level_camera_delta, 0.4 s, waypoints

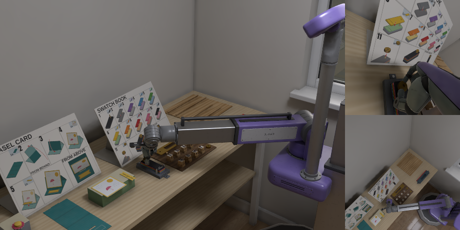R -126 1104 1732, -1 100 -1, -17 0 98, 3, tips 17 30 104, 18 64 105, 7 33 73, -8 28 68, -17 31 59. Base. Camera 1135, 0 45 90, 100 0 0

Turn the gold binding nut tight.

R499500499501575498497t500502498i500497499m500500499r500500499l500501501 B500500500
